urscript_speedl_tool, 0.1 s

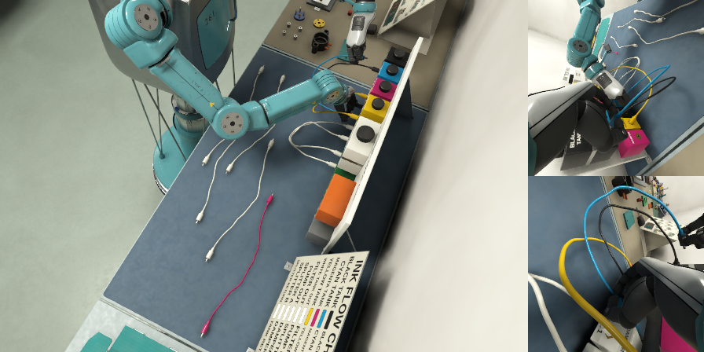R 329 1036 715, 42 85 -32, 42 13 90, 1, tips 18 32 106, 19 53 108, 6 43 74. L 348 931 850, 38 90 -19, 42 1 91, 2, tips 19 -34 106, 19 -57 107, 7 -45 63. Base. Camera 1088, 5 90 43, 100 -6 0

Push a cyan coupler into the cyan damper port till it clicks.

speedl(in_tool([0.000, 0.000, 0.000, 0.00, 0.00, 0.00]), a=5) # right
rq_move(255) # right
set_thumb([0.010, 0.062, -0.036]) # right
set_index([0.012, -0.055, -0.040]) # right
set_middle([0.000, 0.000, -0.010]) # right
speedl(in_tool([0.000, 0.000, 0.000, 0.00, 0.00, 0.00]), a=5) # left
rq_move(255) # left
set_thumb([0.000, 0.000, 0.000]) # left
set_index([0.000, 0.000, 0.000]) # left
set_middle([0.000, 0.000, 0.000]) # left
set_base([0.000, 0.000, 0.00])
